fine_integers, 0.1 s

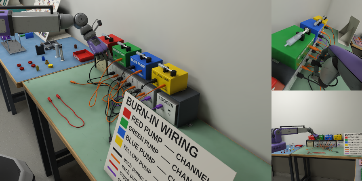R 815 39 958, 26 19 -95, 43 -90 -6, 0, tips 18 35 104, 19 61 104, 7 32 69, -8 28 63, -17 31 56. Base. Camera 730 -1240 1530, 15 85 -51, 98 -18 -1
81538,3887,95776,-29047,-6411,-4537,0,1778,3504,10394,1936,6079,10450,671,3224,6948,-754,2839,6337,-1684,3109,5571,0,0,0

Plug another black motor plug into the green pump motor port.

82267,4221,95866,-29156,-6161,-4415,5,1912,4481,9832,2053,5161,10002,667,3207,6994,-777,2841,6279,-1672,3115,5602,8,4,2
